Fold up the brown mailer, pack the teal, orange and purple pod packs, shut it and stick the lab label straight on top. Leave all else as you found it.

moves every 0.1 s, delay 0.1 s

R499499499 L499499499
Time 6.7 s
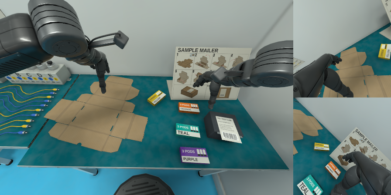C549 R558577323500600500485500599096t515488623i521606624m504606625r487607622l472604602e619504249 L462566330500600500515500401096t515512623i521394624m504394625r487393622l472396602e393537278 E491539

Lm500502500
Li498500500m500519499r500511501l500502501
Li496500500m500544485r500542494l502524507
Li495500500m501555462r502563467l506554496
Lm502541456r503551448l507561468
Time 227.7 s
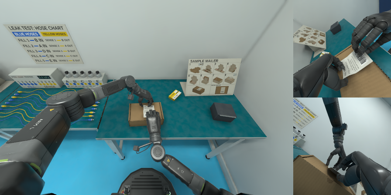C548 R504641338495553585490415552017t514530624i521562626m504563625r487562621l472565609e572633237 L498646364498600495400497491030t515476624i521431626m504429626r487430622l472428609e426579310 E500547

R501492479t500502500
R502492479 Lm500498501
R501493483 Lm500499501
R501496490
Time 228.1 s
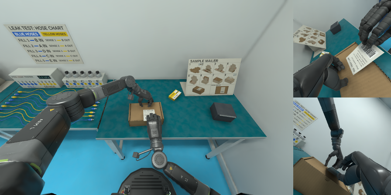C548 R504638330495553585490415552015t515532624i521562626m504563625r487562621l472565609e575632232 L498646364498600495400497491030t515476624i521431626m504429626r487430622l472428609e426579310 E500547

Lm500499501
Rt500499500 Lm500500501
hold
Lm500500501
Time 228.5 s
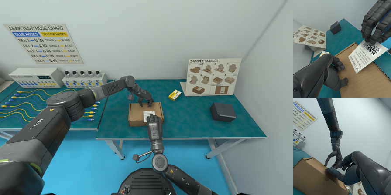C548 R505638329495553585490415552016t515532624i521562626m504563625r487562621l472565609e575632231 L498646364498600495400497491030t515476624i521431626m504429626r487430622l472428609e426579310 E500547

Lm500500501
R499500501 Lm500501501
Rt501500500
hold
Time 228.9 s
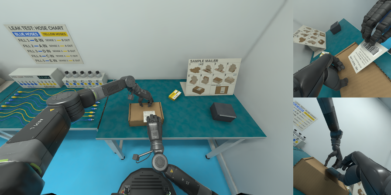C548 R504638330495553585490415552016t515531624i521562626m504563625r487562621l472565609e575632231 L498646364498600495400498491030t515476624i521431626m504430626r487430622l472428609e426579310 E500547

hold
Rt500503500i500496500m500497500r500498500l500497500 L495490499500500501500m500501500
Rt500505500i500494500m500495500r500496500l500495500 L492477498501500501500
Rt500505500i500494500m500495500r500496500l500495500 L483471498502500501500
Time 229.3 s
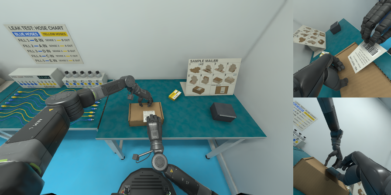C548 R504638330495553585490415552011t515534625i521559626m504560626r487561621l472562609e575632231 L497643363497600496400497491030t515476624i521431626m504430626r487430622l472428609e423577310 E500547

Rt500505500i500494500m500495500r500496500l500495500 L474477496502500501500
Rt500505500i500494500m500495500r500496500l500495500 L467484495502499500500e467488492
Rt500505500i500494500m500495500r500495500l500495500 L468487495502500500500
Rt500505500m500495500r500495500l500495500 L478492497
